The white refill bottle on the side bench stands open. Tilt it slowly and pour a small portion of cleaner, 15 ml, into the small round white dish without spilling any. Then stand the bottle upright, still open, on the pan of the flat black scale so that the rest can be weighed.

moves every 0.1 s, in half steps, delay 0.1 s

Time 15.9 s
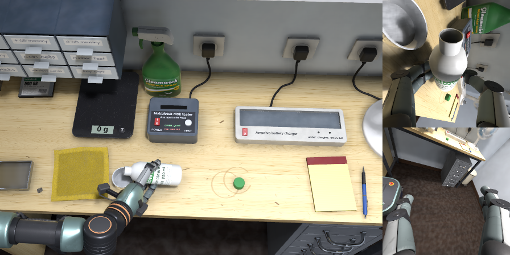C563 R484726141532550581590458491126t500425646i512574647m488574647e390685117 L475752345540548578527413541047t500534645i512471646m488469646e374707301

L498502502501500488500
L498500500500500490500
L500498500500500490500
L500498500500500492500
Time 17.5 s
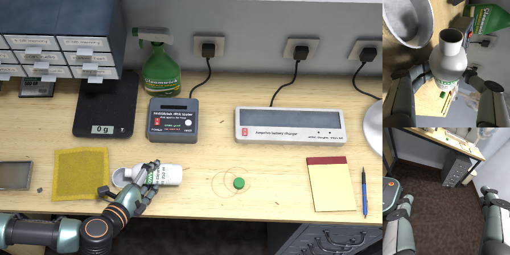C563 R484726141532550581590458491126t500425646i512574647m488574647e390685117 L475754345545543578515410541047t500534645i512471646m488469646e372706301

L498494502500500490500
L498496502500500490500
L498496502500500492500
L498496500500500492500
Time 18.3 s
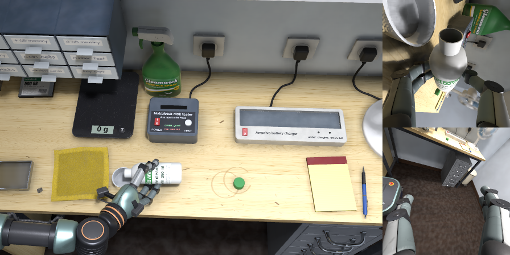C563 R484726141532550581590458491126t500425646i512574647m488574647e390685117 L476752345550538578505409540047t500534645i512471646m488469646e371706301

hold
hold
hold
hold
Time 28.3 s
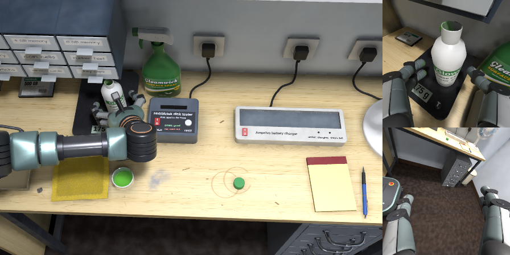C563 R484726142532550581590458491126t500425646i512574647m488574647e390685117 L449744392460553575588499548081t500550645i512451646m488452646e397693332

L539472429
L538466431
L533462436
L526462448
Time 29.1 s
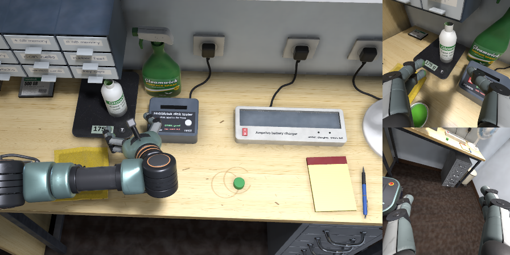C563 R484726141532550581590458491126t500425646i512574647m488574647e390685117 L461733369460553575588499548081t500550645i512451646m488452646e405697319

hold
hold
hold
hold
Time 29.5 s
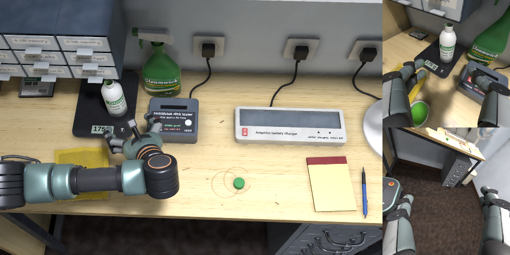C563 R484726142532550581590458491126t500425646i512574647m488574647e390685117 L461732369460553575588499548081t500550645i512451646m488452646e406697318

L498500502
hold
hold
hold
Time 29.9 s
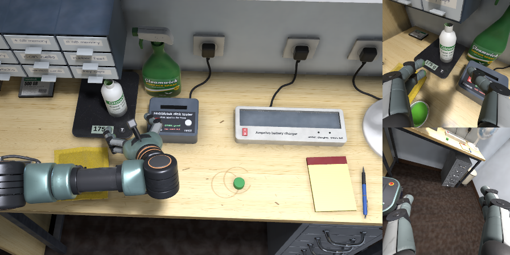C563 R484726141532550581590458491126t500425646i512574647m488574647e390685117 L461732369460553575588499548081t500550645i512451646m488452646e406697318

hold
hold
hold
hold
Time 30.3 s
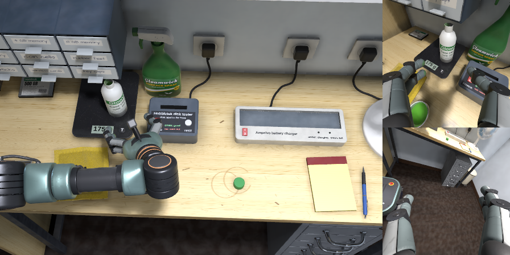C563 R484726141532550581590458491126t500425646i512574647m488574647e390685117 L461732369460553575588499548081t500550645i512451646m488452646e405697318

hold
hold
hold
hold
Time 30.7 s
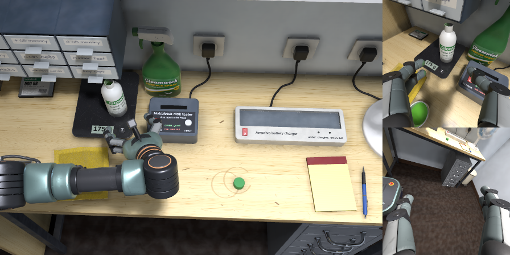C563 R484726142532550581590458491126t500425646i512574647m488574647e390685117 L461732369460553575588499548081t500550645i512451646m488452646e405697318

hold
hold
hold
hold
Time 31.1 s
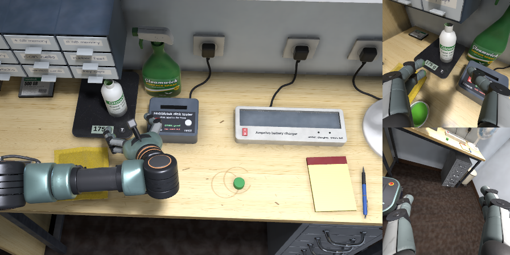C563 R484726142532550581590458491126t500425646i512574647m488574647e390685117 L461732369460553575588499548081t500550645i512451646m488452646e405697318

done
